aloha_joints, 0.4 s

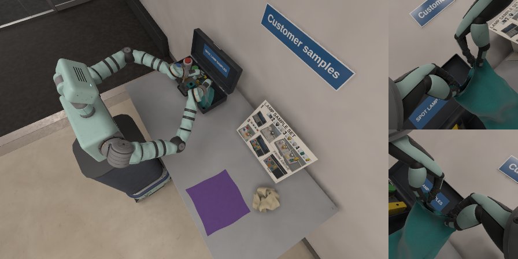R joints 55 19 -24 80 36 -60 43, 682 -59 239, 45 24 -86, 84 22 50, 0, tips 13 29 105, 19 42 106, 5 42 106. L joints 85 36 -81 77 32 -42 96, 683 17 226, 46 -24 -86, -83 22 -51, 0, tips 13 -37 102, 18 -47 105, 4 -46 104. Torso joints 295. Base. Camera 180 -656 1207, 23 37 -90, 82 -57 -2
[1.476, 0.637, -1.421, 1.337, 0.565, -0.739, 1.676, 0.00, 0.013, -0.037, 0.102, 0.018, -0.047, 0.105, 0.004, -0.046, 0.104, 0.962, 0.340, -0.411, 1.395, 0.621, -1.051, 0.752, 0.01, 0.013, 0.029, 0.105, 0.019, 0.042, 0.106, 0.005, 0.042, 0.106, 0.295, 0.000, 0.000, 0.000]

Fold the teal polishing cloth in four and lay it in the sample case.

[1.539, 0.679, -1.444, 1.388, 0.710, -0.770, 1.634, 0.00, 0.015, -0.047, 0.098, 0.017, -0.038, 0.101, 0.004, -0.044, 0.103, 1.008, 0.356, -0.407, 1.427, 0.716, -1.179, 0.802, 0.00, 0.015, 0.049, 0.097, 0.016, 0.030, 0.100, 0.004, 0.036, 0.103, 0.295, 0.000, 0.000, 0.000]
